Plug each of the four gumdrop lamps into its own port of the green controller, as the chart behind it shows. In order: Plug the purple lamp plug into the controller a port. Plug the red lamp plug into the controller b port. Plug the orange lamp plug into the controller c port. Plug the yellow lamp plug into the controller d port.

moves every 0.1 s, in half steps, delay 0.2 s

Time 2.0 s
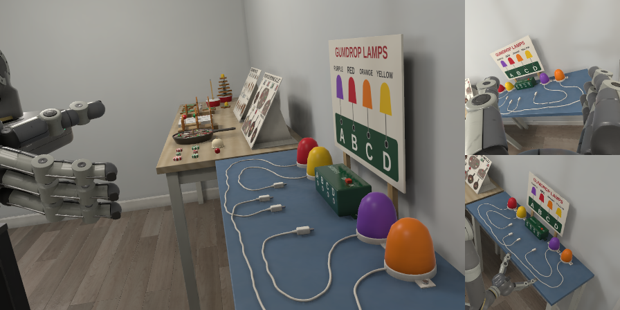C515 R455527377594507533527543414152t500408676i530590678m500590678r470590678e385426378

hold
Ri500503499r500503499
Ri500513494r500513494
Ri500520490r500520490
Ri500527483r500527483
Ri500521485r500521485
Ri500514489r500514489
Ri500507494r500507494
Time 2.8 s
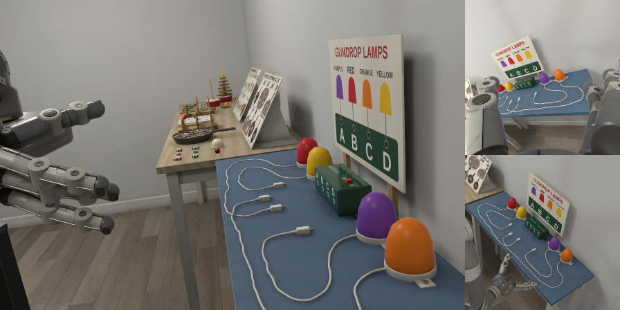C515 R455527377594507533527543414152t500407676i530615665m500590678r470615665e385426378

hold
Rt500501500m500499500
R509506509494490502500t500509500m500491500
R521516522486476505500t500512500m500488500
R530522528483468507500t500511499m500489499
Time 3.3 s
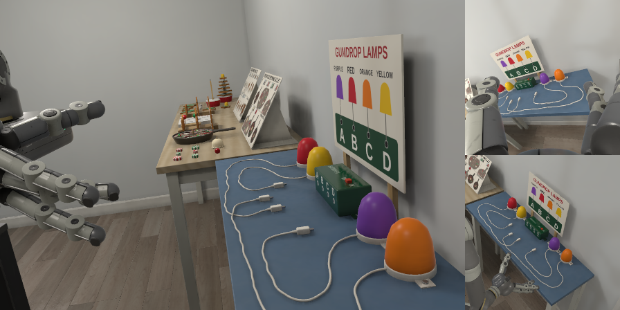C515 R455527377594507533527543414152t500408676i530625657m500589678r470625657e385426378

R532522531480464510500t500509499m500490499
R532520531479464508500t500507500m500489500
R532518531477464506500t500507500m500488500
R529518531477464506500t500507500m500488500
R528518529479464505500t500507500m500488500
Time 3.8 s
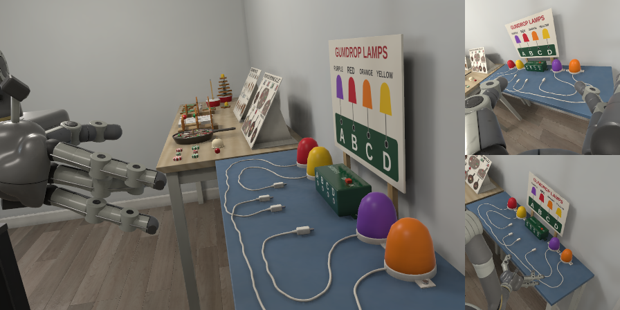C515 R463533386578521559552530420123t500424676i530625657m500570678r470625657e393427379

R529518531478464504500t500508500m500488500
R531518529477464502500t500508499m500488500
R530516528477464502500t500509500m500488500
R528516529477464502500t500509500m500488500
R528516529477464499500t500510500m500488500
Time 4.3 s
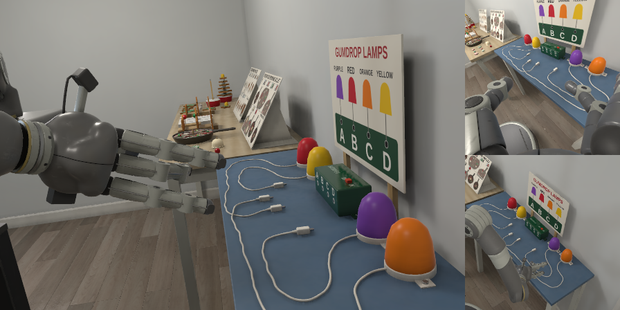C515 R470539395553538576577516439093t500435676i530625657m500551678r470625657e404427383

R530514528477464499500t500510500m500488500
R530514528477466499500t500510500m500488500
R530514528476466497500t500510500m500488500
R529514526478464496500t500511500m500488500
R529516526478464496500t500512500m500495500
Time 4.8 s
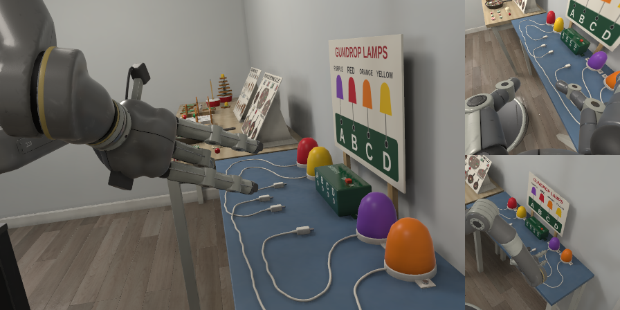C515 R478543403526555580594505466062t500448676i530625657m500533678r470625657e415427388

R530516528478464494500t500512500m500495500
R531514527478464494500t500512500m500497500
R530514525478464494500t500513500
R530516525477464492500t500513500
R531516527479464491500t500504499i500499501m500493498r500499501
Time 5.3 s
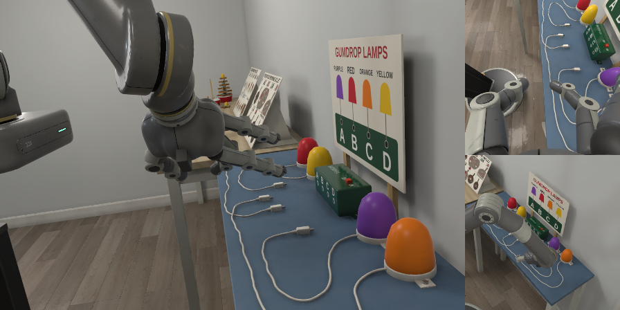C515 R485548410502570571600496501036t500464676i530625657m500523678r470625657e425428395

R531516527480464490500t500511496i500494505m500480493r500494505
R531518527480464490500t500504499i500500501m500496499r500500501
R533520526480464490500t500510497i500496503m500492497r500496503
R534520527479464488500t500499502i500503497m500512504r500503497
R534520527481464487500
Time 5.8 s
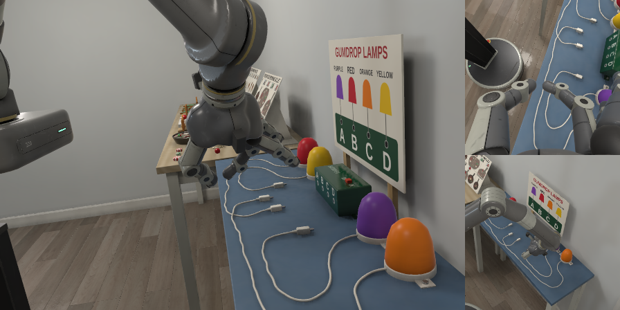C515 R494553417486583554592491537012t500477674i530622659m500512675r470622659e434429403

R533520528482464488500
R533522528482464486500
R535522529482464486500
R535524529482464486500
R535526529484462484500
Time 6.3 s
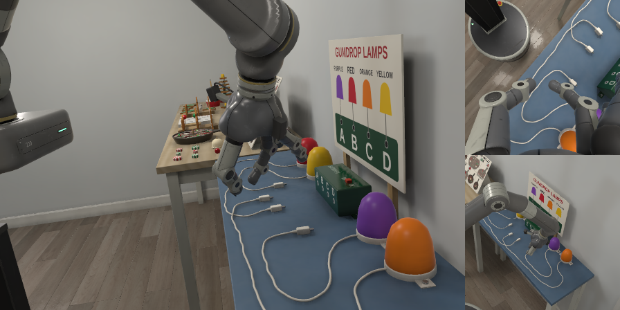C515 R503560424482593533572489569022t500476676i530624657m500521678r470624657e441431412

R535528529486462483500
R537528530486464483500
R536530533486464483500
R536532533486464480500
R536534533486464480500
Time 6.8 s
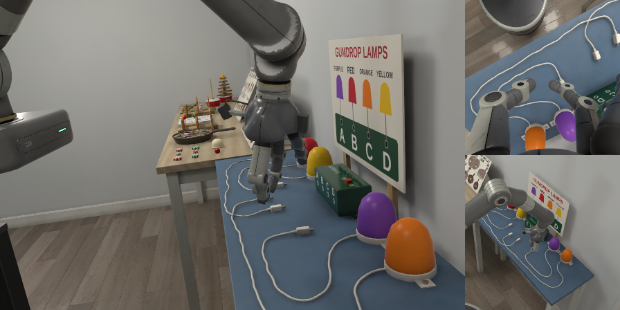C515 R513568432487598514541493591023t500476676i530624657m500522678r470624657e448434422

R533534533487464482500
R534538534489462481500
R533538533490464483500
R529536531490468483500
R520526520493480487500
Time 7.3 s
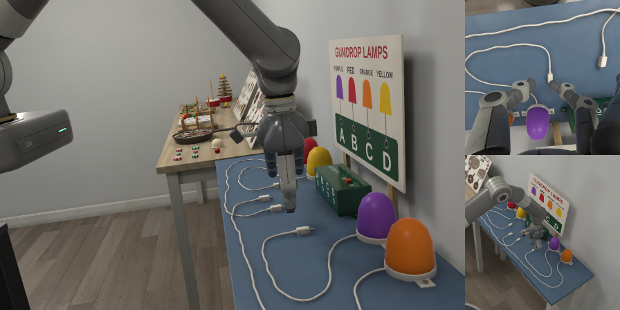C515 R524578442502600500505500600023t500476676i530624657m500522678r470624657e453438431

R507510510498492494500
hold
hold
R499502498
R500514503500502500500
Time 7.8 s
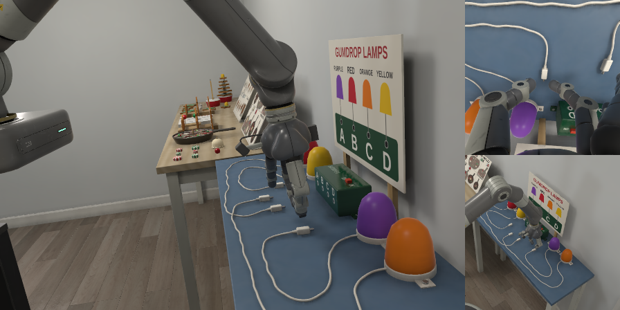C515 R527582445509600497492504600023t500476676i530624657m500522678r470624657e456440435

R500528503500504500500
R500536503500504500500
R500538503500504500500
R500534503
R500528503
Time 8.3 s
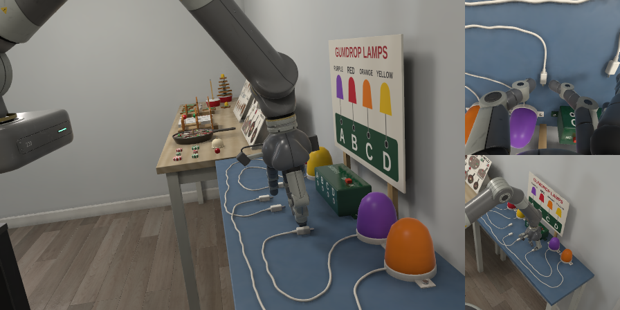C515 R527589446509600497495504600023t500476676i530624657m500522678r470624657e458444436

R498520501
R500514500
hold
R500502500
hold
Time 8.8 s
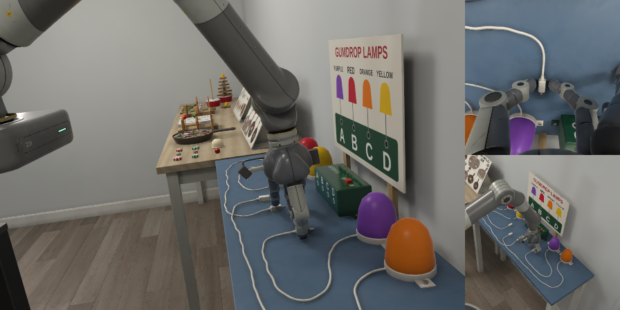C515 R527595447509600497496503600022t500476676i530624657m500522678r470624657e461448437

hold
R499506498
R499508498
R499508498
Rm500501501
Rm500502501
hold
Rt500505500m500498501
Rm500497501
Rt500506500m500496501
Rt500506500m500496501
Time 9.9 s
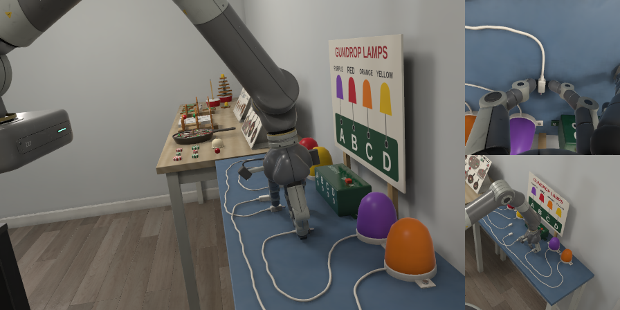C515 R527595447509600497495503600022t500476676i530624657m500521677r470624657e461449437

Rt500506500m500495500
Rt500506500m500495500
Rt500501500m500499500
Rt500511495i500498502m500483493r500498502
Rt500521489i500496504m500466483r500496504
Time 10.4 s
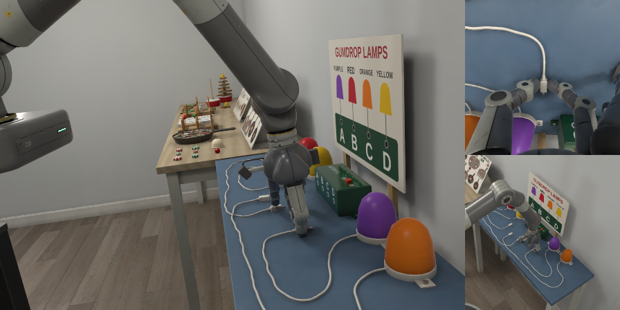C515 R527595447509600497495503600012t500484676i530624657m500519678r470624657e461448437

Rt500529483i500493506m500456473r500493506
Rt500528484i500492506m500457474r500492506
Rt500527485i500492506r500492506
Ri500492506m500457475r500492506
Ri500492505r500492505
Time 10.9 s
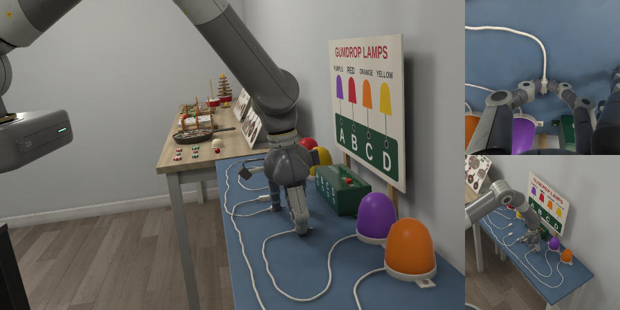C515 R527595447509600497496503600007t500487675i530618662m500517677r470618662e462449437

Ri500492505r500492505
R499502498i500492505r500492505
R499480498i500492505r500492505
R499456506i500492504r500492504
R503444532510500500500i500492504r500492504
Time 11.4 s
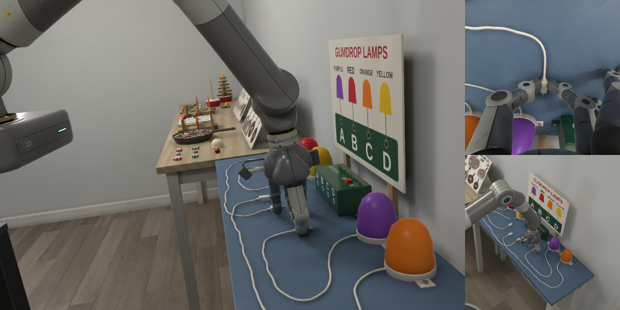C515 R527595446509600497496503600007t500487675i530606670m500517677r470606670e462449437

R504452561520500500500
R509474577528500502500
R509496592532500504500
R510504596536500502500
R508504597536500502500
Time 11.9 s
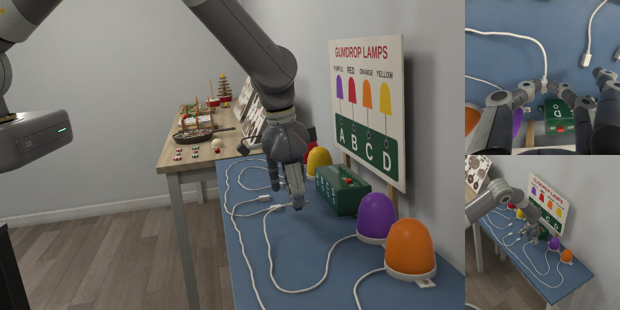C515 R528584458508599510495490599007t500487675i530596676m500517677r470596676e458443432

R510502596536500502500
R513506597536500502500
R522516585530500501500
R532524568523502501500
R535528542514502500500
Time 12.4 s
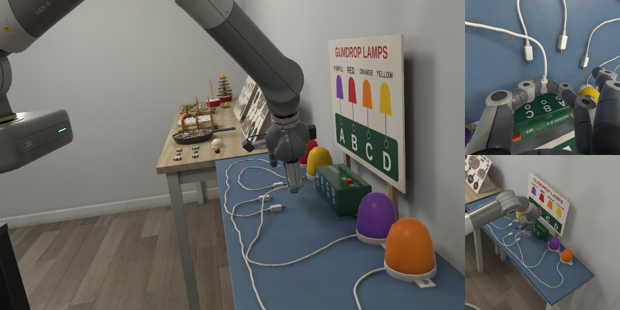C515 R530585486506591540496460591007t500487675i530596676m500517677r470595676e463456422

R532526517
R520516503
hold
hold
hold
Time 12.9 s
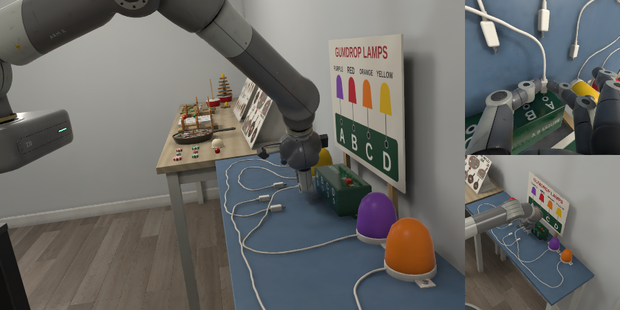C515 R538591496505587550497450587007t500487675i530596676m500517677r470595676e468469423

R502500503500498500500
R505498507
R509498506
R510500503
R511502502
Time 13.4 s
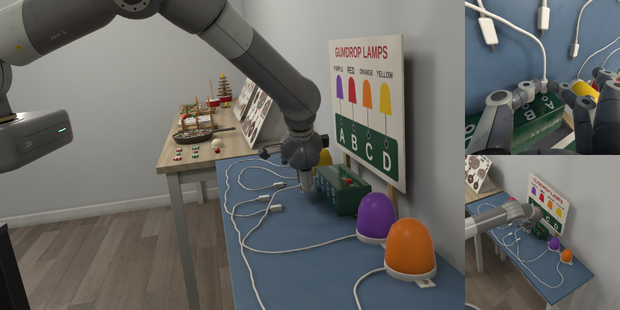C515 R539591497505586550496450587007t500487675i530596676m500517677r470595676e468470423

R513500501
R513500501
R513500501
R514502500
R516502498
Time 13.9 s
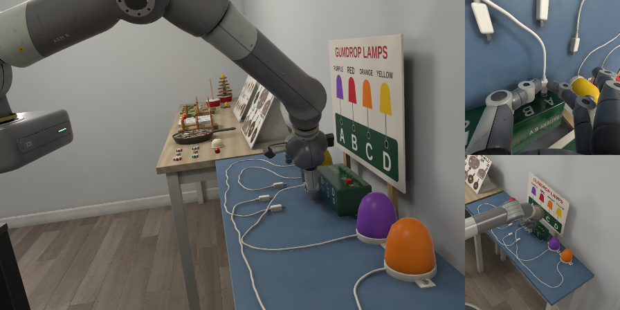C515 R542591498505586550496450586007t500487675i530596676m500517677r470595676e469472425

R519502499
R520502500500500497500
hold
hold
R509502499
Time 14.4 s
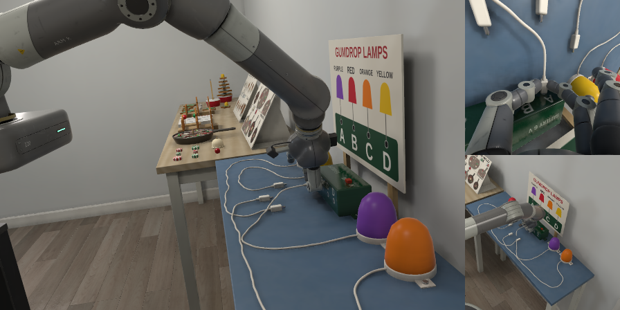C515 R544591498505586550495450586007t500487675i530596676m500517677r470595676e470474426

R503502498
R499500498
R496500498
hold
hold
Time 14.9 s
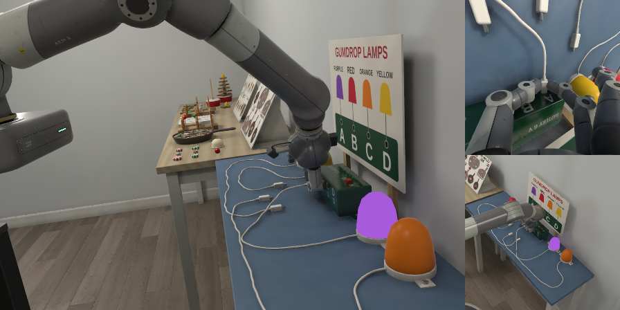C515 R544591498505586551495450586007t500487674i530596676m500517677r470595676e470473425

R500502497
Rt500520490i500499500m500466482r500499500
R502500499t500507497m500487495
Rt500499500i500501500m500501500r500501500
R501498502t500498500i500501500m500502500r500501500
R501498504t500499500m500499500
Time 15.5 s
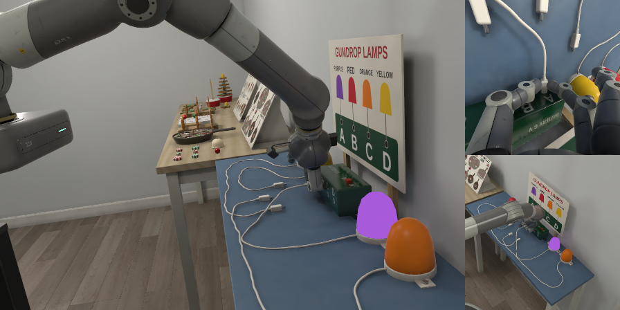C515 R544591498505586550495450586009t500486675i530594676m500518677r470594676e470473425

Rt500499500m500500499
Rt500492500i500505497m500505500r500505497
Rt500490500i500516491m500507500r500516491
Rt500490500i500517490m500505501r500517490
Rt500495501i500516490m500500501r500516490
